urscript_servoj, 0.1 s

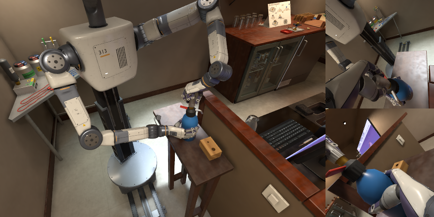R joints 26 7 -84 74 -94 -25 -147, 420 231 109, 0 100 -8, 100 0 0, 89, tips 15 -3 125, 21 104 124, 4 99 126, -13 101 123, -28 105 101. L joints -60 142 36 100 -33 74 51, 422 227 282, 0 -1 -100, 91 41 0, 26, tips 16 -24 124, 25 -65 127, 6 -65 126, -9 -40 58, -22 -41 53. Torso joints 843. Base. Camera 812 -323 820, -56 50 -66, 68 73 -3
servoj([0.4539, 0.1277, -1.4580, 1.2949, -1.6406, -0.4310, -2.5644]) # right
rq_move(18) # right
set_thumb([0.015, -0.003, 0.125]) # right
set_index([0.021, 0.104, 0.124]) # right
set_middle([0.004, 0.099, 0.126]) # right
set_ring([-0.013, 0.101, 0.123]) # right
set_little([-0.028, 0.105, 0.101]) # right
servoj([-1.0406, 2.4734, 0.6288, 1.7380, -0.5701, 1.2975, 0.8980]) # left
rq_move(185) # left
set_thumb([0.016, -0.024, 0.124]) # left
set_index([0.025, -0.065, 0.127]) # left
set_middle([0.006, -0.065, 0.126]) # left
set_ring([-0.009, -0.040, 0.058]) # left
set_little([-0.022, -0.041, 0.053]) # left
set_torso([0.843])
set_base([0.000, 0.000, 0.0000])

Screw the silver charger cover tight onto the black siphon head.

servoj([0.4535, 0.1277, -1.4548, 1.2962, -1.6327, -0.4239, -2.5728]) # right
rq_move(58) # right
set_thumb([0.015, 0.032, 0.126]) # right
set_index([0.020, 0.082, 0.128]) # right
set_middle([0.005, 0.084, 0.126]) # right
set_ring([-0.012, 0.093, 0.124]) # right
servoj([-1.0330, 2.4676, 0.6180, 1.7459, -0.5627, 1.2719, 0.9277]) # left
rq_move(168) # left
set_thumb([0.016, -0.020, 0.124]) # left
set_index([0.025, -0.069, 0.127]) # left
set_middle([0.006, -0.069, 0.126]) # left
set_ring([-0.009, -0.040, 0.060]) # left
set_little([-0.022, -0.040, 0.054]) # left
set_base([0.000, 0.000, -0.0003])
